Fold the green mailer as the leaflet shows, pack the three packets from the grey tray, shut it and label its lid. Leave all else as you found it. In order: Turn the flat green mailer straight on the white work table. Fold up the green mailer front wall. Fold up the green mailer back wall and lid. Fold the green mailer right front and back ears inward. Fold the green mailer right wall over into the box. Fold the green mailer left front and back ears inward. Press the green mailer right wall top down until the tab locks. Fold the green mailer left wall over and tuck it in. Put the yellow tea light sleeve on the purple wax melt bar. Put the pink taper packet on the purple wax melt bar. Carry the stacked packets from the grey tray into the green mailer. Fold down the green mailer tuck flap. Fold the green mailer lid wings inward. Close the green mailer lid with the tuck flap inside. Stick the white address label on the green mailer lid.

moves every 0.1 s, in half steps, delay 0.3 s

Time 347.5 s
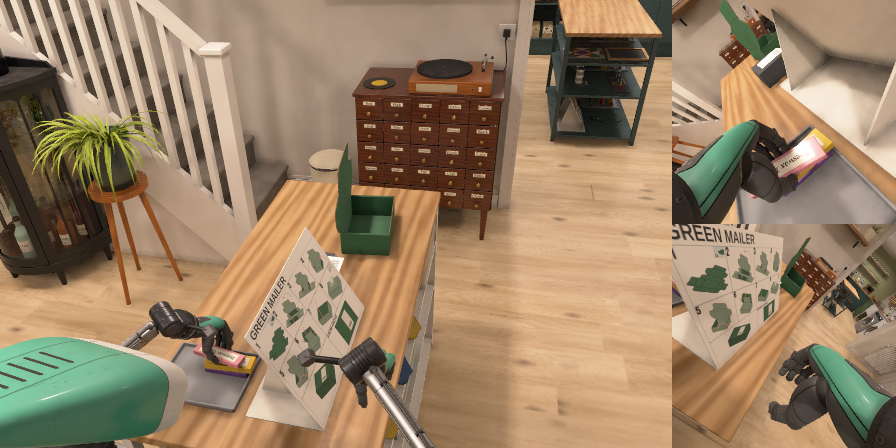C534 R500723434500600500519500598041t515519624i521575626m504574625r487576622l473577610e532690334 L412756496508600496459500409032t515476624i521429626m504429625r487429622l473432610e330733429

L500518500
L499516499t499492498i500506498
L499510499t500497500i500502500m500501500r500501500
Lt500501500i500499500m500499500r500499500l500499500
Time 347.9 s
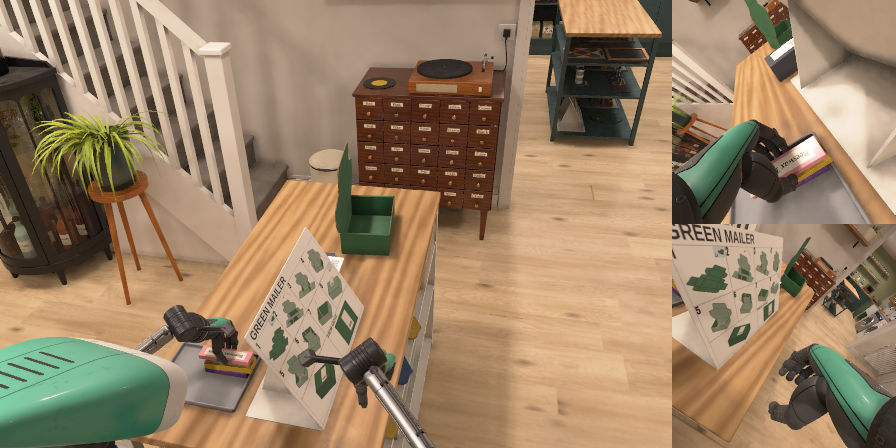C534 R500723434500600500519500598041t515519624i521575626m504574625r487576622l473577610e532690334 L416758496509600498475500403032t515476624i521429626m504429625r487429622l473432610e336734430

L500502500i500498500m500498500r500498500l500498500
Lt500501500i500498500m500497500r500497500l500497500
Lt500502500i500497500m500497500r500497500l500497500
Lt500506500i500495500m500495500r500495500l500493500
